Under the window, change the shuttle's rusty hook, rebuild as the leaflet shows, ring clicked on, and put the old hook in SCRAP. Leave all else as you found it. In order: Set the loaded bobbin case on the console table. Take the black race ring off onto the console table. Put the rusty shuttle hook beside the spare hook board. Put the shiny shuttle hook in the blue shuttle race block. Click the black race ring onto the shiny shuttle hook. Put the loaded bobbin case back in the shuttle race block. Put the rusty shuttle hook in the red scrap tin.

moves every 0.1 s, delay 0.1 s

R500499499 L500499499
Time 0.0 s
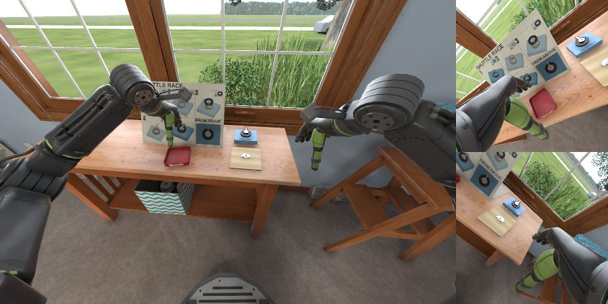C542 R556578330500600500500500600096t515488623i521606624m504606625r487607622l472604602e618566279 L451581357500600499501499400096t515512623i521394624m504394625r487393622l472396602e396568294

Rm500498500
Ri498500500m500481499r500489501l500498501
Ri496500500m500456485r500458494l502476507
Ri495500500m502446462r502437467l506446496
Rm502461457r503451448l507440468
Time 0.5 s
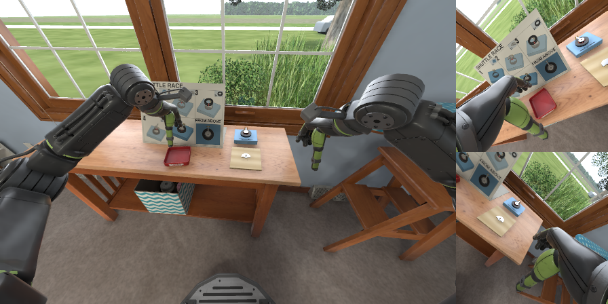C542 R556578330500600499500501600085t515488623i518605624m504571616r487575619l473588608e618566279 L452581357500600499501499400096t515512623i521394624m504394625r487393622l472396602e397568294

Ri498500500m502484470r502479458l505463455
Rl501490466
Rm500499494
Rm500500496r500500498l500502495
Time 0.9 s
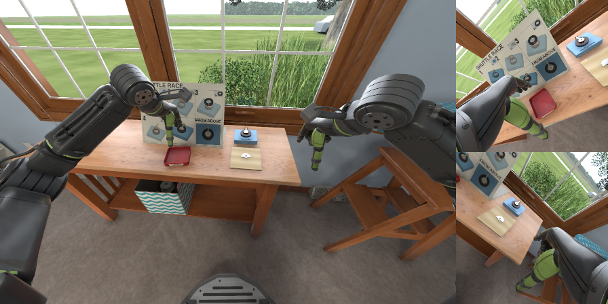C542 R557578330500600500500500600072t515488623i515605624m506544578r490540571l478538564e618566279 L452581357500600499501499400096t515512623i521394624m504394625r487393622l472396602e397568294

Rm500500497r500500498l500501497 Lm500502500
Rr500500498l501500498 Li498500500m500519499r500511501l500502501
Rr500500498 Li496500500m500544485r500542494l502524507
Rr500500498 Li495500500m501554462r502563467l506554496
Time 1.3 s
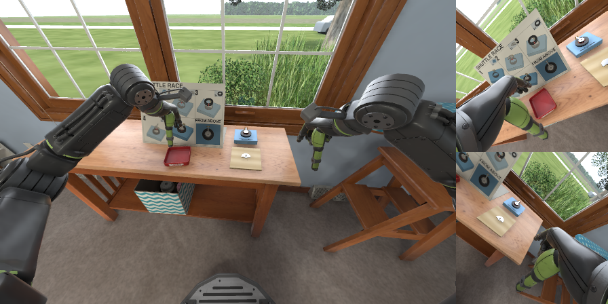C542 R556578330500600500500500600072t515488623i515606624m506544574r490539568l479539560e618566279 L452581357500600499501499400096t515512623i520394624m504407625r487401622l472398604e397568294

Lm502539457r503549448l507560468
Rr500501499 Li498500500m502516470l505537455
Lm501504488l501510466
Lm500501494l500500486
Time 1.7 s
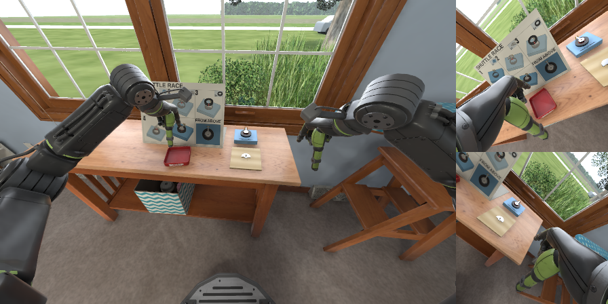C542 R556578330500600500500500600072t515488623i515606624m506544574r490540567l479539560e618566279 L452581357500600499501499400071t515512623i516395624m506456579r490460572l479463569e397568294

Rt500501500i500499500 Lt500499500i500501500m500500496r500500495l500499494
R498501502500498500500t500512501i500489501 L502501496500502500500t500488501i500511501m500500497
R497504508500494500500t500512501i500487501 L506506491500506500500t500485501i500513501
R495508514500490500500t500513499i500485495 L510511484500511500500t500487498i500515494
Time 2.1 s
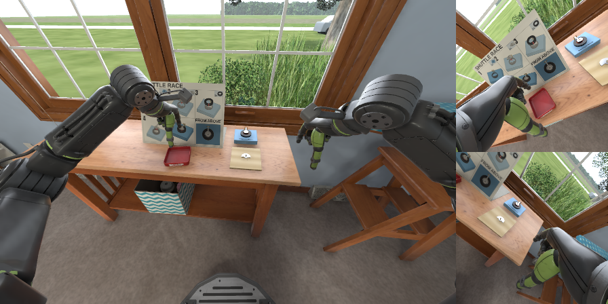C542 R556578331500600499497501600061t515495624i515598625m506544574r490540567l479539560e618566279 L452582356500600499499499400060t515505624i515402625m506456575r490460566l479461560e396568294

R493512520501487500500t500511493i500486487 L514515478500515500500t500489492i500514486
R492514523501484500500t500513485i500487483 L517518475500518500500t501488484i501513484
R492514524500483500500t501511485i501490489 L518519475500519499500t501490485i501510489
R492514524500484500500t501511489i501492495 L518519475500518499500t500489490i501510496
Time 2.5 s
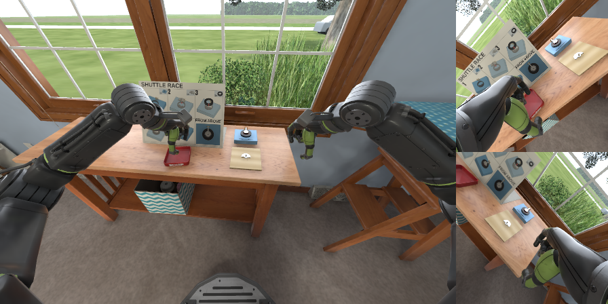C542 R553584341500600499476501597034t516512614i516578610m506544574r490540567l479539560e616569280 L459589347499600499475499403033t516487613i516422610m506456574r490460566l479461560e393573291

R492514524501484500500t500504495i500496499 L517519475500518500500t500489496i501510499
R492514524501484500500t500506499i500497500 L518519474500519500500t501488499i501511500
R492514524501484500500t500502500i500499500m500500499r500500499l500500499 L518518474500518499500t501491500i500505500
R492514524501484500500t501504499i501497499m500500497r500500497l500500498 L516517477500518499500i501504500
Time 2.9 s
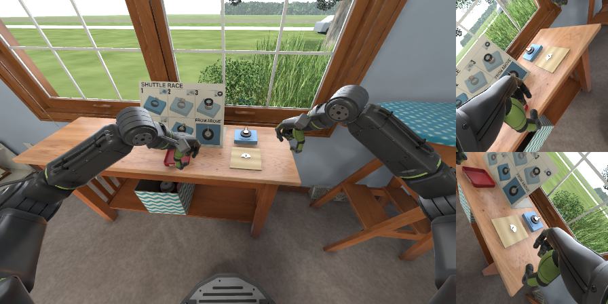C542 R550590352501600499453501588023t516520607i517572608m506544574r490540567l479539560e612573284 L467598336499600500450500414013t517474606i517435608m506456574r490460566l479461560e391579287

R492513523501484500500t500499500i500499500m500499500r500500499l500501500 L512514481500518500500t500496500
R492513524501484500500t500501499i500497499m500499500r500500499l500500499 L510515485500513500500t500505499i501503499m500500499l500500499
R492514524501484500500t500500501i500501500m500500502r500500501l500500501 L509517487500507500500t501500500i500501500m500499500l500499500
R492513523501484500500r500500501 L506516491t500501500i500501500m500500499
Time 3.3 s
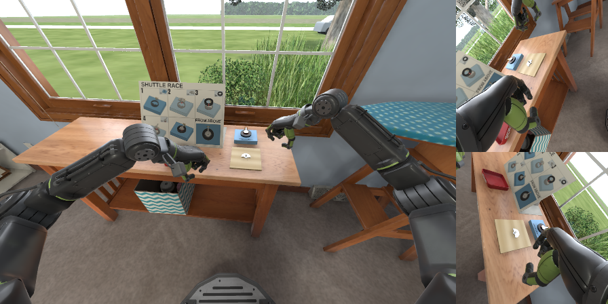C542 R546597363500600500433501574019t516522606i517570607m506543573r490540565l479539559e606576289 L472605329499600500432500427010t517472606i518438607m506456574r490460566l478461559e390583284

R492513522500484500500 L502512496t500496499i500503499m500500499r500499498l501500499
R493512520500484500500 L500507499t500501500i500501500m500500501r500499500l501500500
R494510516501484500500 Lt500498499i500502499m500500499r500500499l500500499
R496511513501489500500t500500499 L500499499t500499501i500498501m500500501r500500501l500500501
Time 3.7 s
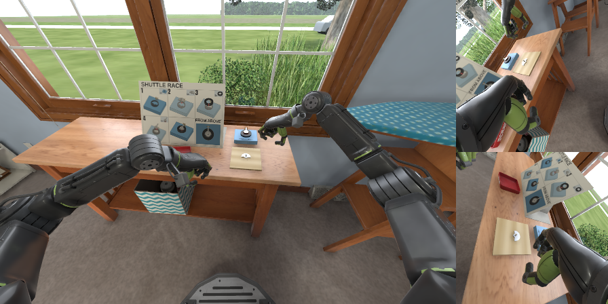C542 R543603372500600499417501555020t517522607i517571607m506544575r490540566l478539560e596577297 L473610327499600500431499428007t518470606i518439607m506456574r490460565l479461559e390586283

R497515511501495500500
R497515507
R499511503
R500505500
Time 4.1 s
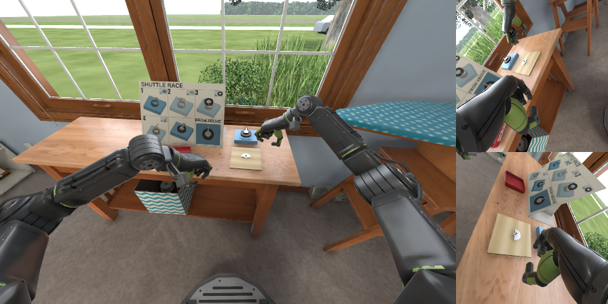C542 R542609377500600500413500549020t517522606i517571607m506544575r490540566l478539560e590578300 L474610327499600500431500428007t517469607i518437608m506456574r490460566l479461560e390586282

hold
R500499499
hold
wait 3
R500497498 L500498499
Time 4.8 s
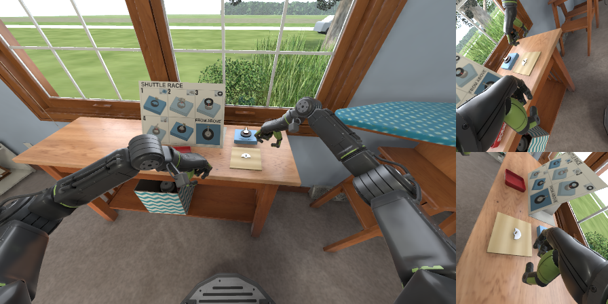C542 R542610377500600500413500549020t517522606i517571607m506544575r490540566l478539560e590579300 L473610327499600500431500428007t517469607i518437608m506456574r490460566l479461560e390586282

hold
hold
hold
B501501500
B506505498
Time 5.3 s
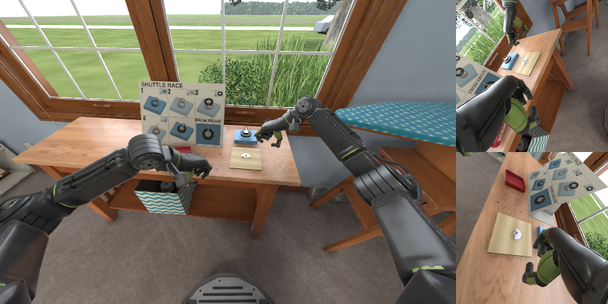C542 R542610377500600500413500549020t517522606i517571607m506544575r490540566l478539560e590579300 L473610327499600500431500428007t517469607i518437608m506456574r490460566l479461560e390586283

L500499499 B516513494
L499500501500500499500 B526522490
B535530487
B542536485
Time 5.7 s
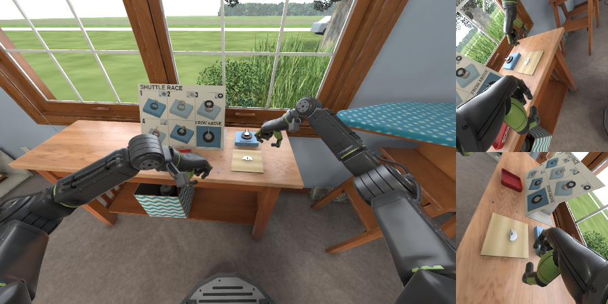C542 R539609376500600501413499550020t517522606i517571607m506544575r490540566l478539560e586578299 L470609327500600501431500428007t518469607i518437608m506456574r490460566l479461560e386585283

B546539483
B546539482
B545537483
B541534485
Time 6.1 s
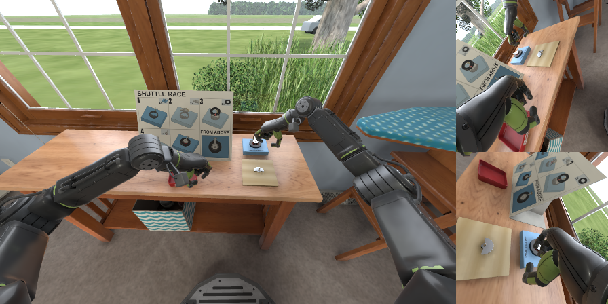C542 R541609383500600500413500549020t517522606i517571607m506544575r490540566l478539560e589577305 L473609334500600500431500428007t518469607i518437608m506456574r490460566l479461560e390585289

B534528487
B525521490
L502498497 B515513495
hold
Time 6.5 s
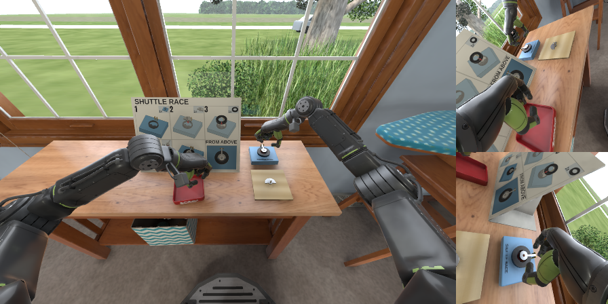C543 R545611378500600500413500550020t517522606i517571607m506544575r490540566l478539560e594579300 L477611330500600500431500428007t517469607i518437608m506456574r490460566l479461560e393586285

hold
hold
hold
hold
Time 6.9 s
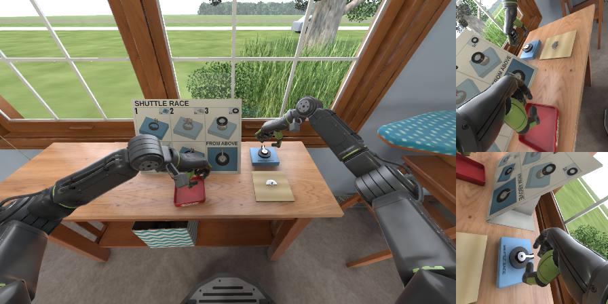C543 R542608374500600500413500549020t517522606i517571607m506544575r490540566l478539560e590577297 L473607324500600500431500428007t518469607i518437608m506456574r490460566l479461560e389584280

hold
hold
hold
hold
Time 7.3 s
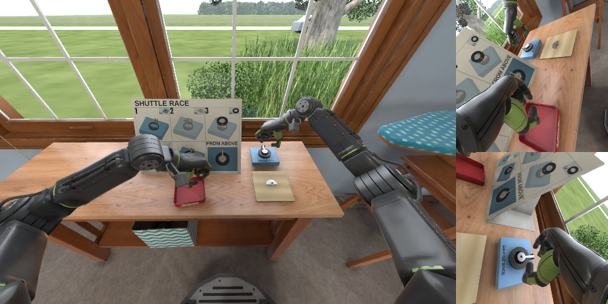C543 R541608374500600500413500549020t517522606i517571607m506544575r490540566l478539560e589577297 L473608325500600500431500428007t518469607i518437608m506456574r490460566l479461560e389584280

hold
R498506496
R496513494500499500500
R497517495
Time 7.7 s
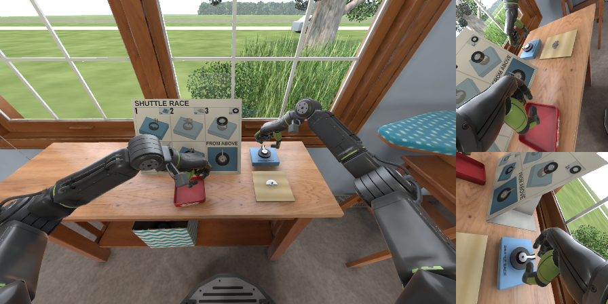C543 R541610373500600500413500549020t517522606i517571607m506544575r490540566l478539560e590577297 L473608325500600500431500428007t517469607i518437608m506456574r490460566l479461560e389584280

R499517497
R500513499
R500508499
R499504499
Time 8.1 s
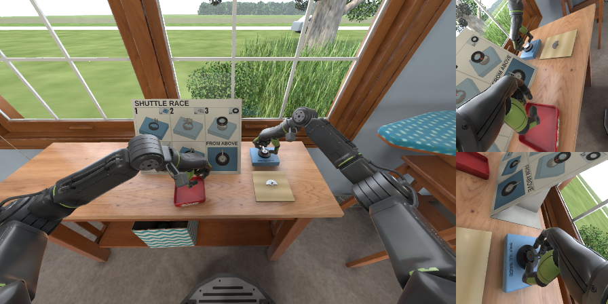C543 R540617373500600500412500548020t517522606i517571607m506544575r490540566l478539560e590581295 L473608325500600500431500428007t517469607i518437608m506456574r490460566l479461560e389584280

hold
R500500500
Rt500505500i500496500
hold
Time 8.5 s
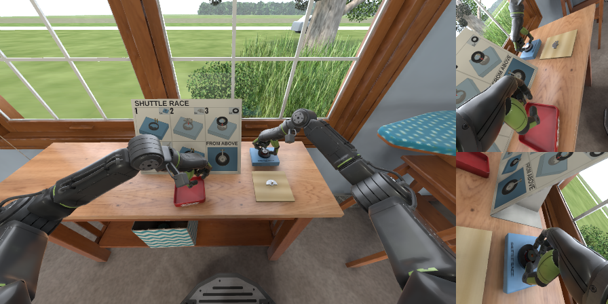C543 R540618373500600500412500548020t517522606i517571607m506544575r490540566l478539560e589582295 L473608325500600500431500428007t518469607i518437608m506456574r490460566l479461560e389584280

Ri500496500
Rt501502500i501496500
Ri501496500
Rt500502500i500496500
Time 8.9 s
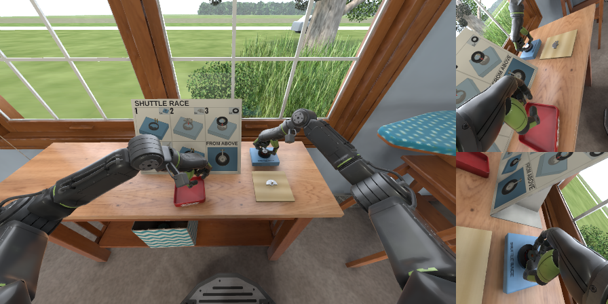C543 R540618373500600500412500548012t517528606i518566607m506544575r490540566l478539560e589582295 L473608325500600500431500428007t517469607i518437608m506456574r490460566l479461560e389584280

Rt500503500i500496500
Rt500503500i500496500
Rt500499500i500499500
Rt500502499i500498499m500500498r500500499l500500499
Rt501504498i501496498m500500497r500500497l501500497
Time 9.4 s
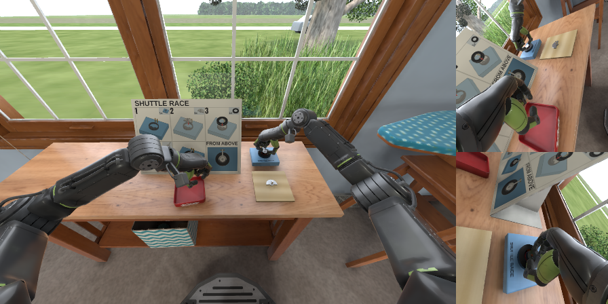C543 R540618373500600500412500548009t517529606i518563608m506543574r490540566l478539560e589582295 L473608325500600500431500428007t518469607i518437608m506456574r490460566l479461560e389584280

Rt501505498i501495498m500500497
Rt500506498i501493497m500500497r500500497l501501497
Rm500500497r500500497
Rm500500497l500500498
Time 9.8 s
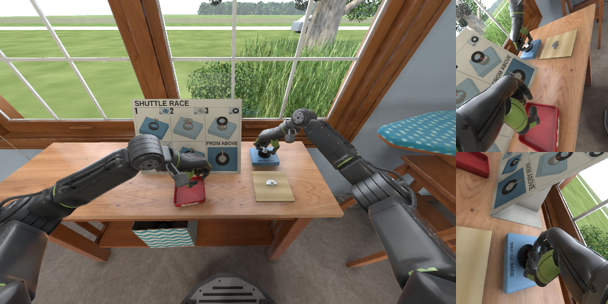C543 R540618373500600500412500548008t518530606i518563608m506544570r490540562l479540556e589582295 L473608325500600500431500428007t518469607i518437608m506456574r490460566l479461560e389584280

Rm500500497r500500497l500500498
hold
R500499499m500500497r500501497l500501498
R500497499
R500494499m500500497r500501498l500501498
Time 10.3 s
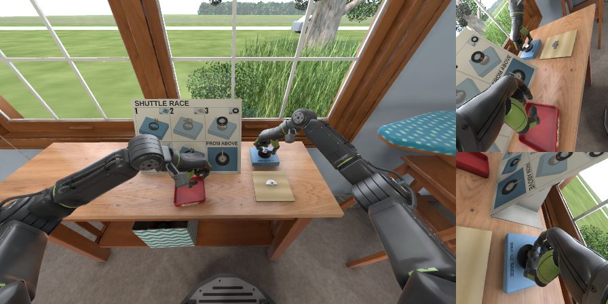C543 R540618373500600500412500548008t518530606i518563608m506544566r490540559l479540553e589582295 L473608325500600500431500428007t517469607i518437608m506456574r490460566l479461560e389584280

R500490499
R500487499
R500487499m500501499r499501499l500501499
R501488500
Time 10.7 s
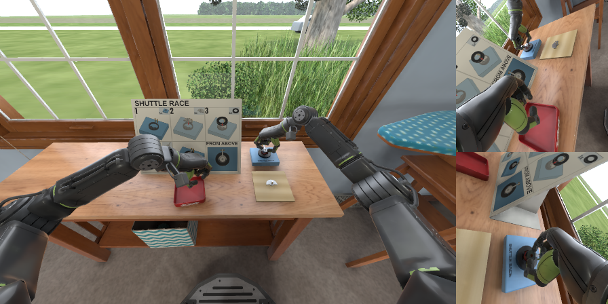C543 R540614372500600500413500548008t517530607i518563608m506544563r490541557l478541551e590580295 L473608325500600500431500428007t517469607i518437608m506456574r490460566l479461560e389584280

R505490501500502500500
R509492502500505500500
R518495505500510500500
R525499508500514500500
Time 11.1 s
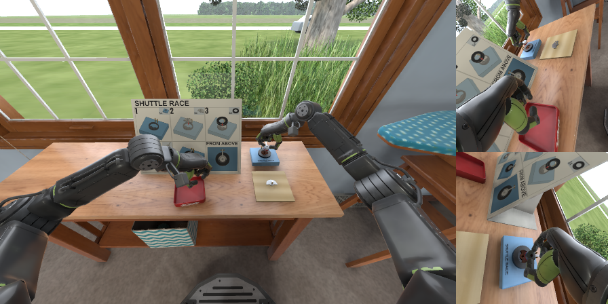C543 R542610373500600500414500551008t517530607i518563608m506545563r490542556l478542551e591579296 L473608325500600500431500428007t518469607i518437608m506456574r490460566l479461560e389584280

R529501509500515500500
R530501509500515500500
R530501509500516500500
R529501509500516500500
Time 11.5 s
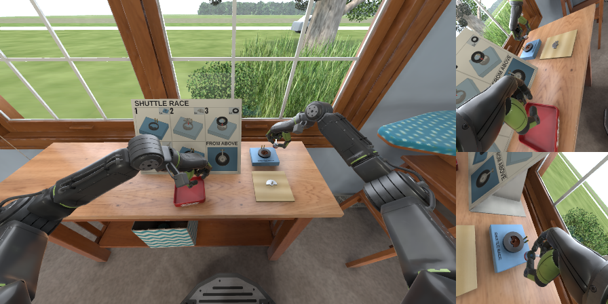C543 R554611377500600500428500569008t517530607i518563608m506545563r490542556l478542551e595578293 L473608325500600500431500428007t518469607i518437608m506456574r490460566l479461560e389584280

R529501509501516499500
R528503508501515499500
R521513506500511500500e505500496
R513524504500507500500
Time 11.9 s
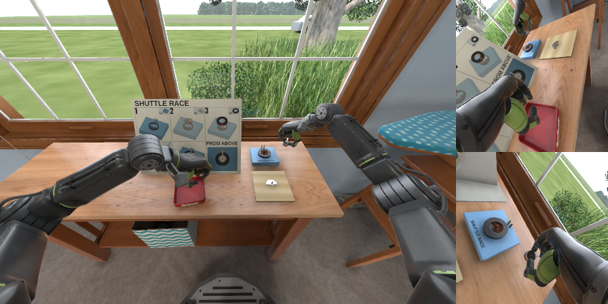C543 R567612381501600500446500584008t517530607i518563608m506545563r490542556l478542551e598578291 L473608325500600500431500428007t517469607i518437608m506456574r490460566l479461560e389584280

R506526501
R501522499
R500514499
R500508499
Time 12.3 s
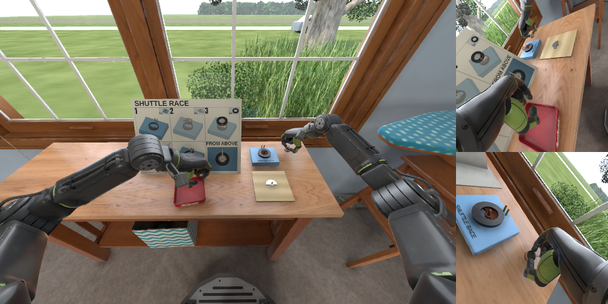C543 R570623383500600500452500587008t517530607i518563608m506545563r490542556l478542551e598581289 L473608325500600500431500428007t518469607i518437608m506456574r490460566l479461560e389584280

R499504499
R499502500
hold
Rt500504498i501494497r500501500
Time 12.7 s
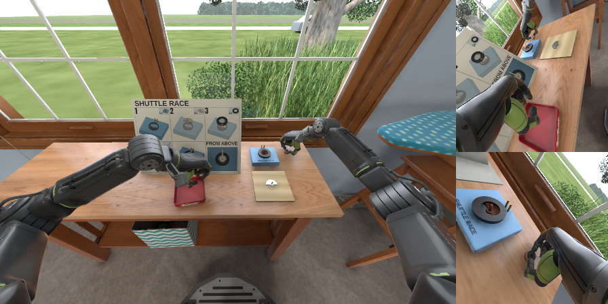C543 R570625383500600500452500587008t517530606i518563608m506545563r490542556l478542551e598582289 L473608325500600500431500428007t518469607i518437608m506456574r490460566l479461560e389584280

Rt500501500i500498499
Rt500499500i500501500r500499500
Rt500496500i500503500r500499500
Rt499494502i499505500
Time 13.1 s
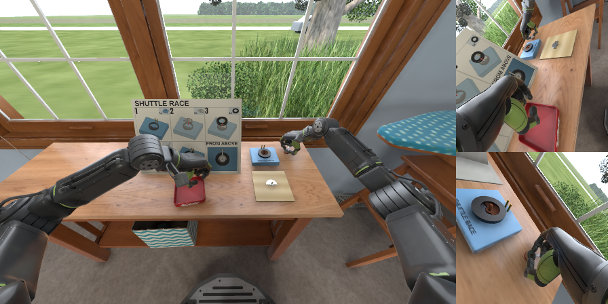C543 R570626383500600500452500587009t517530606i518563608m506545563r490542556l478542551e598582290 L473608325500600500431500428007t517469607i518437608m506456574r490460566l479461560e389584280

Rt499491502i499509500m500499505r500500503l501498504
Rt499495500i499506500m500498507r500499504l500499503
Rt500498499m500499508r500499507l501498506
Rm500500506l500499503
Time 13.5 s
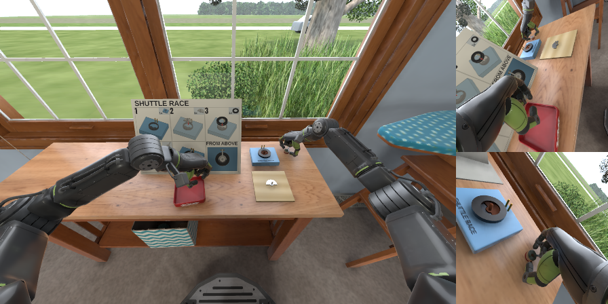C543 R570626383500600500451500587021t516522607i517572608m506543567r490541559l478541553e598582289 L473608325500600500431500428007t518469607i518437608m506456574r490460566l479461560e389584280

Rm500501504r500500504l500500503
Rr500500502l500500502
Rr500500502
Rm500500501
R500498499t499496500i499505499l501500501
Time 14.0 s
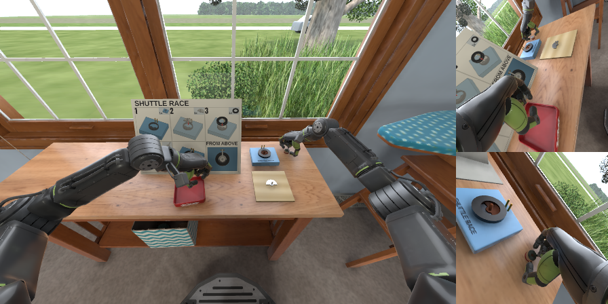C543 R570626383500600500451500587021t517522607i517572608m506544574r490540565l478540558e598582289 L473608325500600500431500428007t517469607i518437608m506456574r490460566l479461560e389584280

R500492499t498488509i499510508
R499485499t498488510
R499477499i499508507
R498472498t499497502
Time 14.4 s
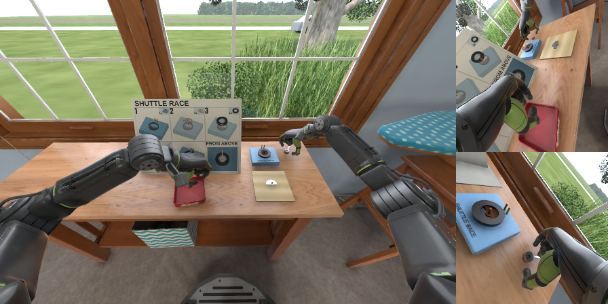C543 R570622383500600500451500587037t515510615i515582616m506544574r490540566l479540559e598581289 L473608325500600500431500428007t518469607i518437608m506456574r490460566l479461560e389584280

R491472496500496500500
R482477493500490500500t501500500
R474485490500486500500t501500500
R469493488500484500500
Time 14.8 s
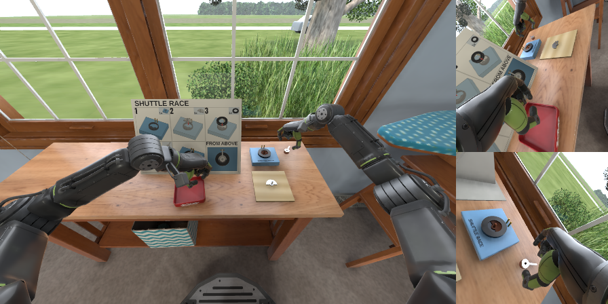C543 R565611381501600501443500582040t515509616i515585617m506544574r490540566l479540559e598578291 L473608325500600500431500428007t518469607i518437608m506456574r490460566l479461560e389584280

R467498488500483500500
R467499488499482500500
R467498488499482500500
R470498488500483501500
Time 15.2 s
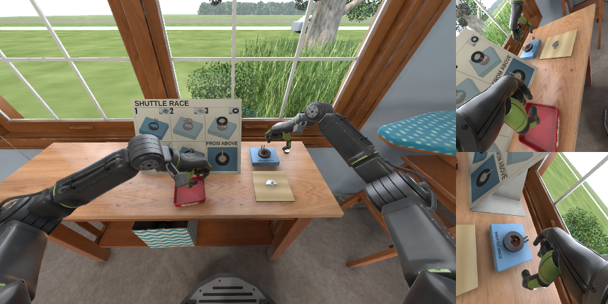C543 R551611376501600500424501564040t515509616i515585617m506544574r490540566l479540559e595578293 L473608325500600500431500428007t518469607i518437608m506456574r490460566l479461560e389584280

R477498491500486501500
R486499494500490500500
R490500496500495500500
R492501496
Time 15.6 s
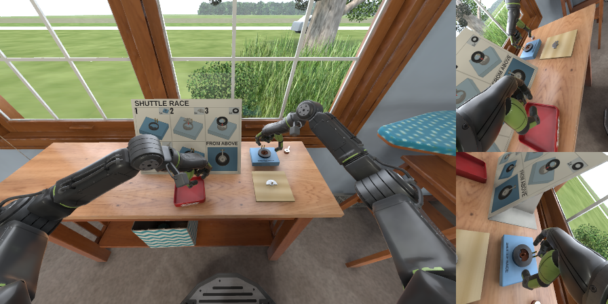C543 R542610373500600500413500549040t515509616i515585617m506544574r490540566l479540559e591579296 L473608325500600500431500428007t518469607i518437608m506456574r490460566l479461560e389584280

R495502497
R499502499
R500501499
hold
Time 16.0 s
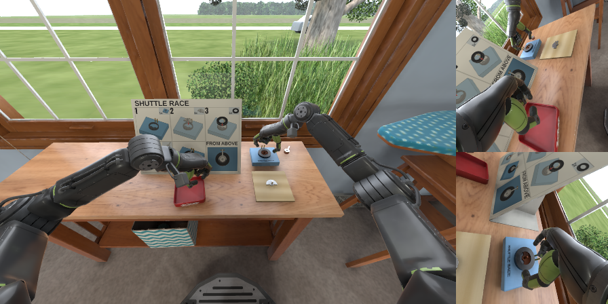C543 R540612372500600500413500549040t515509616i515585617m506544574r490540566l479540559e590580296 L473608325500600500431500428007t517469607i518437608m506456574r490460566l479461560e389584280

hold
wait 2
R500508500
R500516500500499500500e499504499
R500515499
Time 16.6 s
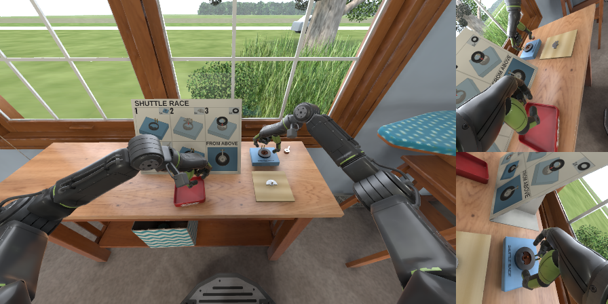C543 R540613372500600500413500549040t515509616i515585617m506544574r490540566l479540559e590581295 L473608325500600500431500428007t517469607i518437608m506456574r490460566l479461560e389584280

R501508499
R500504499
R500502500
hold
